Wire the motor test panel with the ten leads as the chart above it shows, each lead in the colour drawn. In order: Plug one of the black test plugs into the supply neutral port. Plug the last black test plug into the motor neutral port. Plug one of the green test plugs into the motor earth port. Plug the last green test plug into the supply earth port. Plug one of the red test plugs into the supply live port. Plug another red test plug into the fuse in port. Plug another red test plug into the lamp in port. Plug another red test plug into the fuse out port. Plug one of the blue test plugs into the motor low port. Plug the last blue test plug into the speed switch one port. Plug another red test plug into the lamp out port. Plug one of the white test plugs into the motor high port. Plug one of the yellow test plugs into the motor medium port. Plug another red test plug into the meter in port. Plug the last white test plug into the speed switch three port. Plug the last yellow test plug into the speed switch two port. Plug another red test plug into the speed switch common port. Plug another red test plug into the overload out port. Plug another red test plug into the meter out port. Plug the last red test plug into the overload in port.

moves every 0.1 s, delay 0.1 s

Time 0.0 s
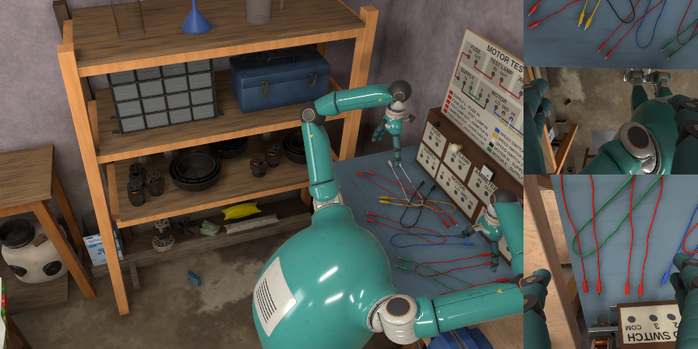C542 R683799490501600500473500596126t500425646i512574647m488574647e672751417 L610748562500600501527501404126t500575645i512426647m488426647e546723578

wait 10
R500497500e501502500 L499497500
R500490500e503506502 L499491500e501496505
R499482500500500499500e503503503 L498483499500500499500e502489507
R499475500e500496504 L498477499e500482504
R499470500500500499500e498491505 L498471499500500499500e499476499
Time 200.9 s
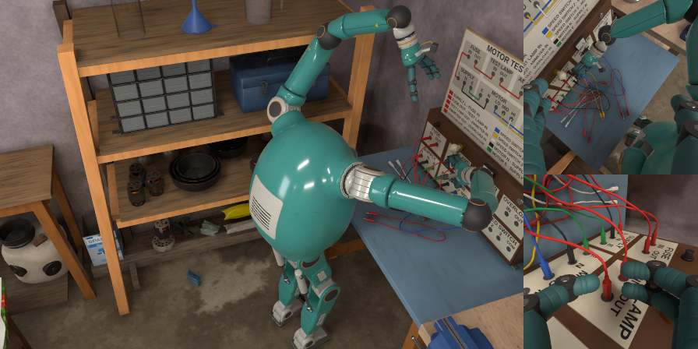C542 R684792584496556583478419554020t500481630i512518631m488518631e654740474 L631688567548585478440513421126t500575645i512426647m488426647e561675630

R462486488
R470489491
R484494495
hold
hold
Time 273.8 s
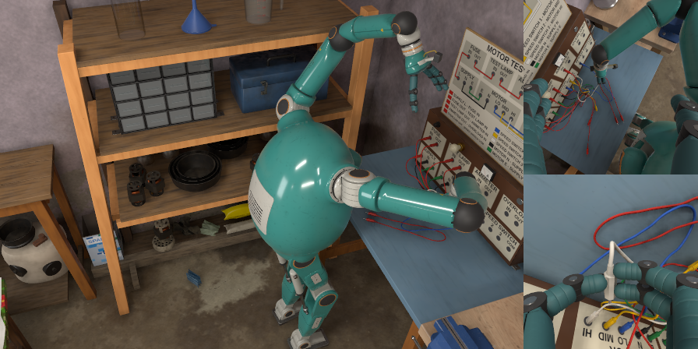C542 R675816541507598520417495556005t500488629i512510630m488510630e643732466 L630688551543585470427513433126t500575645i512426647m488426647e572674625

R520503480
R521503479501501500500
R521503479500506500500
R520503480499510499500
R518503483499515498500
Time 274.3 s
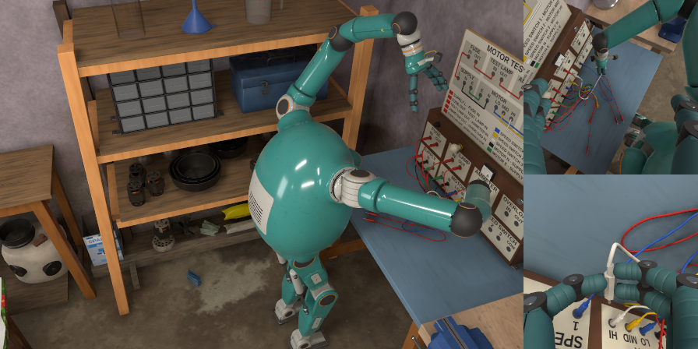C542 R686817531508598520420495560005t500488629i512510630m488510630e641733463 L630688551543585470427513433126t500575645i512426647m488426647e572674625

R518504484499518498500
R518505485498519498500t500511492i500491494m500491496
R519507487498519498500t500512491i500490493m500490495
R520508490498519498500t500514490i500489493m500489495e506500508
R521509493498518498500i500488492m500488494
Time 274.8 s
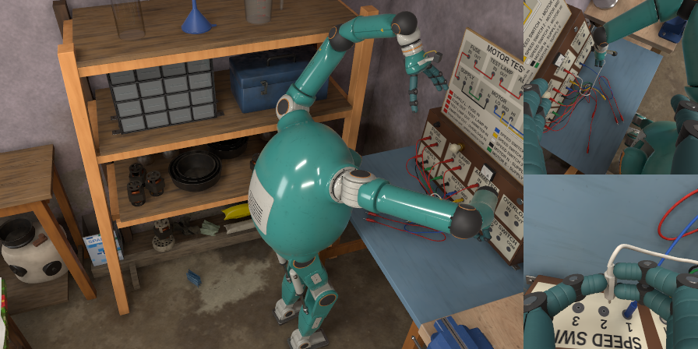C542 R696820523517598513444499583005t500488629i512510630m488510630e642734464 L630688551543585470427513433126t500575645i512426647m488426647e572674625

R522511497498516499500
R520515500499513499500
R519514502499508499500
R516512503
R509507503
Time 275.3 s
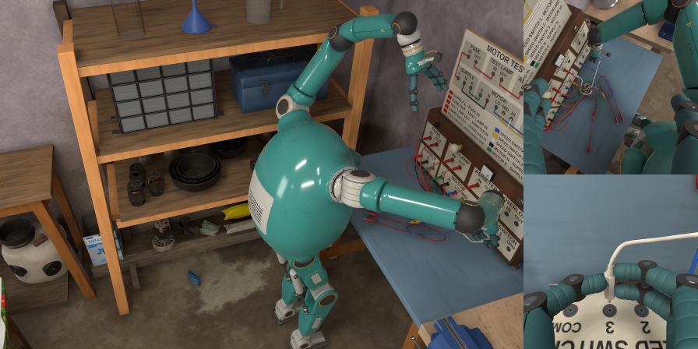C542 R706826522521598506465501594005t500488629i512510629m488510630e647737470 L630688551543585470427513433126t500575645i512426647m488426647e572674625

hold
R500500500t500512492i500491494m500491496
Rt500510493i500492495m500492497
R501500500
R506500501501498498500
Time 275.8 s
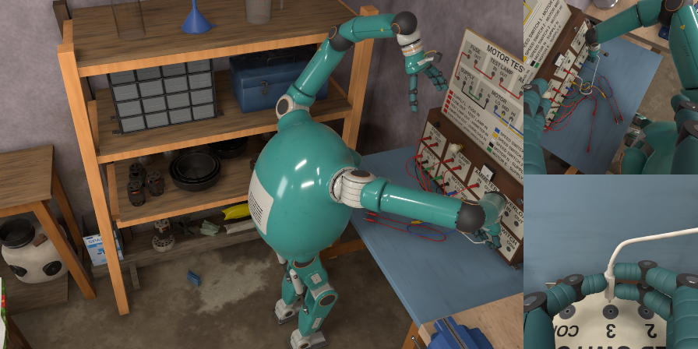C542 R708828523521598506465502594005t500488629i512510629m488510631e648739472 L630688551543585470427513433126t500575645i512426647m488426647e572674625

R510501503501497497500
R510501503501498498500
R507500503
R505500501
R504500501t500511492
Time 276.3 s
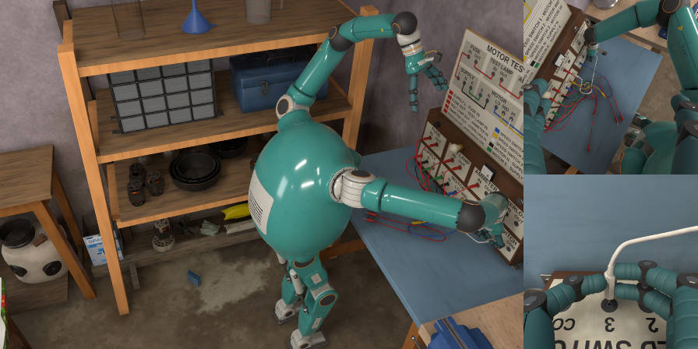C542 R712828524524597508462501593005t500488629i512510629m488510631e649740473 L630688551543585470427513433126t500575645i512426647m488426647e572674625

R505500501t500512491i500490494m500490495
R506500502t500514490i500489493m500489494
R508500502i500488493m500488494
R511499503
R513499504
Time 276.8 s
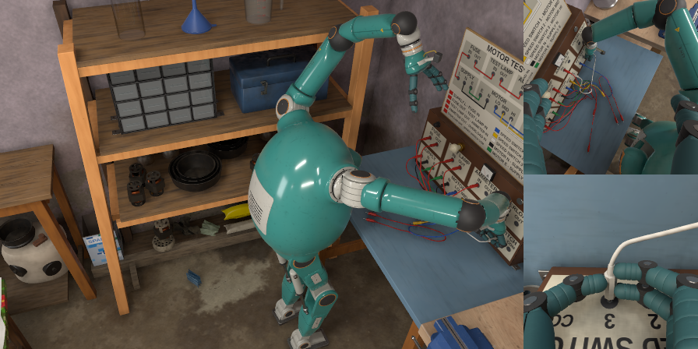C542 R715828525523597508462502593005t500488629i512510629m488510631e650741476 L630688551543585470427513433126t500575645i512426647m488426647e572674625

R514499504
R515499504i500489494m500487493
R513499503
R513499504
hold
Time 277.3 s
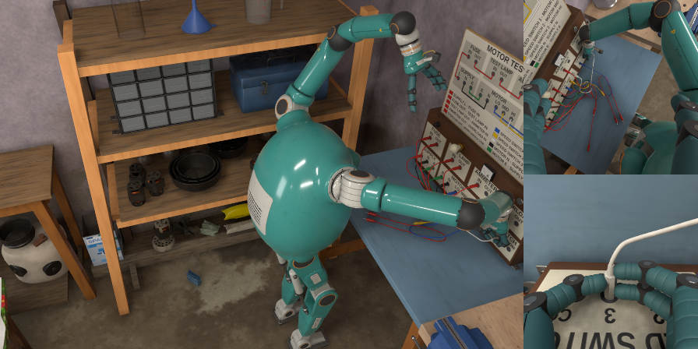C542 R717828525523597507462502593005t500488629i512510629m488510630e651742478 L629688550543585470427513433126t500575645i512426647m488426647e572674625

R508499502
R504499501
R503499501e500496500
hold
hold
